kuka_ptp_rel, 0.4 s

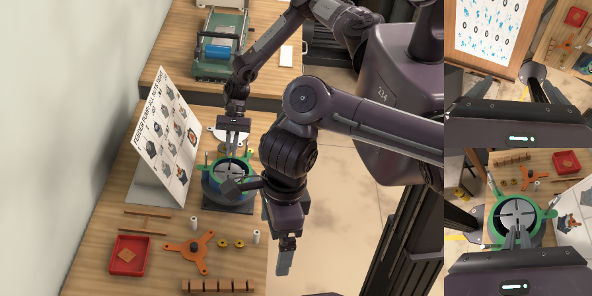R joints 63 81 -113 88 -23 34 -154, 368 -373 136, 16 62 -77, 97 -25 0, 9. L joints 161 48 -142 112 -84 40 135, 415 297 541, 0 0 -100, 0 -100 0, 110. Torso joints 925. Base. Camera 611 836 1245, -13 -74 -66, -99 14 4

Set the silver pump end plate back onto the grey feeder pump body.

R: PTP_REL {A1 4.92, A2 7.33, A3 3.47, A4 6.71, A5 -9.24, A6 -1.29, A7 -1.23}
R: GRIP(48.2)
L: PTP_REL {A1 0.09, A2 0.08, A3 0.01, A4 0.11, A5 -0.05, A6 -0.01, A7 0.04}
